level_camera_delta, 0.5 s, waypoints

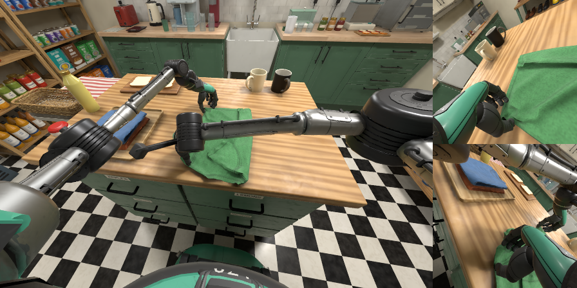R -108 386 282, -1 100 -1, -38 0 92, 39, tips 15 20 124, 21 74 125, 4 74 125, -12 75 122, -27 77 109. L -43 386 550, 1 100 0, -77 1 -64, 36, tips 15 -21 125, 21 -72 125, 4 -72 125, -13 -73 121, -28 -74 109. Base. Head 9 43. Camera 1308, -1 76 65, 100 2 0

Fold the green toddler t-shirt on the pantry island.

R500505500500500500501t500500500i500500500m500500500r500500500l500500500 L500504500500500500499t500500500i500500500r500501500l500500500 B500500500
